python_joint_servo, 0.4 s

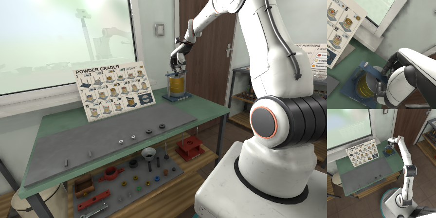R joints 38 30 75 7 50 -47, 682 -391 179, 0 0 -100, 97 -25 0, 12, tips 25 43 155, 25 90 157, 8 61 105, -14 57 93, -30 55 84. Torso joints 405. Base. Camera 56 403 392, 63 -64 -43, -73 -68 -6
arm.servo_j([0.657, 0.515, 1.303, 0.120, 0.870, -0.819])
arm.gripper.move(0.012)
arm.move_thumb(0.025, 0.043, 0.155)
arm.move_index(0.025, 0.090, 0.157)
arm.move_middle(0.008, 0.061, 0.105)
arm.move_ring(-0.014, 0.057, 0.093)
arm.move_little(-0.030, 0.055, 0.084)
torso.move(0.405)
base.move(0.000, 0.000, 0.000)

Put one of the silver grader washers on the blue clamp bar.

arm.servo_j([0.683, 0.367, 1.499, 0.170, 0.828, -0.867])
arm.gripper.move(0.003)
arm.move_thumb(0.025, 0.049, 0.155)
arm.move_index(0.025, 0.084, 0.157)
arm.move_middle(0.009, 0.062, 0.105)
